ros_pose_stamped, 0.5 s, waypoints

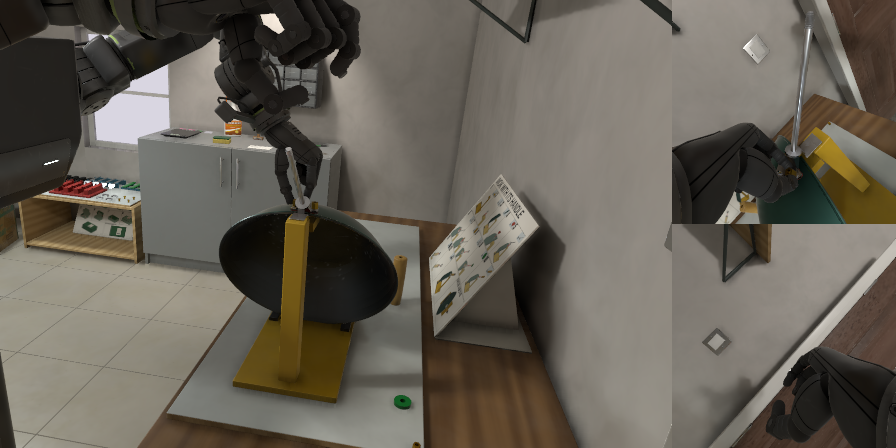R 602 -280 509, 64 0 -77, 77 0 64, 11, tips 14 23 91, 14 56 92, 5 36 62, -8 34 55, -17 33 50. L 505 99 313, 0 0 -100, -99 12 -1, 1, tips 12 -29 104, 14 -49 106, 5 -38 53, -8 -35 47, -18 -35 43. Base. Camera 661 -631 538, -12 94 -33, 99 15 8
right_pose: {position: {x: 0.6018, y: -0.2801, z: 0.5093}, orientation: {x: 0.666, y: 0.665, z: 0.239, w: 0.241}}
right_gripper: {position: 0.0107}
right_thumb: {thumb_x: 0.0143, thumb_y: 0.0229, thumb_z: 0.0909}
right_index: {index_x: 0.0144, index_y: 0.0561, index_z: 0.0920}
right_middle: {middle_x: 0.0050, middle_y: 0.0362, middle_z: 0.0622}
right_ring: {ring_x: -0.0079, ring_y: 0.0336, ring_z: 0.0553}
right_little: {little_x: -0.0174, little_y: 0.0332, little_z: 0.0504}
left_pose: {position: {x: 0.5054, y: 0.0989, z: 0.3132}, orientation: {x: -0.663, y: 0.749, z: -0.002, w: 0.002}}
left_gripper: {position: 0.0015}
left_thumb: {thumb_x: 0.0121, thumb_y: -0.0293, thumb_z: 0.1039}
left_index: {index_x: 0.0138, index_y: -0.0492, index_z: 0.1056}
left_middle: {middle_x: 0.0054, middle_y: -0.0376, middle_z: 0.0527}
left_ring: {ring_x: -0.0081, ring_y: -0.0347, ring_z: 0.0474}
left_little: {little_x: -0.0181, little_y: -0.0345, little_z: 0.0428}
base: {forward: 0.0000, left: 0.0000, turn_left: 0.000}

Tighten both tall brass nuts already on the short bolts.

right_pose: {position: {x: 0.6019, y: -0.2798, z: 0.5094}, orientation: {x: 0.666, y: 0.665, z: 0.239, w: 0.241}}
right_gripper: {position: 0.0108}
right_thumb: {thumb_x: 0.0142, thumb_y: 0.0231, thumb_z: 0.0908}
right_index: {index_x: 0.0150, index_y: 0.0553, index_z: 0.0920}
right_middle: {middle_x: 0.0050, middle_y: 0.0363, middle_z: 0.0623}
right_ring: {ring_x: -0.0080, ring_y: 0.0336, ring_z: 0.0549}
right_little: {little_x: -0.0177, little_y: 0.0332, little_z: 0.0498}
left_pose: {position: {x: 0.5051, y: 0.0994, z: 0.3136}, orientation: {x: -0.900, y: 0.436, z: 0.000, w: -0.002}}
left_gripper: {position: 0.0047}
left_thumb: {thumb_x: 0.0121, thumb_y: -0.0274, thumb_z: 0.1039}
left_index: {index_x: 0.0139, index_y: -0.0515, index_z: 0.1057}
left_middle: {middle_x: 0.0054, middle_y: -0.0371, middle_z: 0.0533}
left_ring: {ring_x: -0.0083, ring_y: -0.0349, ring_z: 0.0470}
left_little: {little_x: -0.0178, little_y: -0.0345, little_z: 0.0427}
base: {forward: 0.0001, left: -0.0001, turn_left: 0.000}
